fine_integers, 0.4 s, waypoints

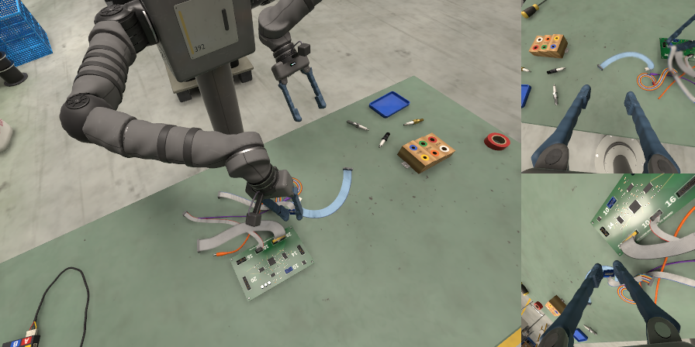R 679 -85 90, 26 28 -92, -58 -72 -38, 21. L 455 133 167, 66 6 -75, -6 -99 -13, 70. Camera 898 -252 692, -51 22 -83, 51 85 -9
67883,-8513,9047,-26140,9283,-2195,2107,45514,13304,16661,-28438,1598,-10704,7001

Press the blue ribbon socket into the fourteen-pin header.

71074,-8295,7579,-24651,13694,-970,1565,45496,13310,16674,-28441,1604,-10714,7001
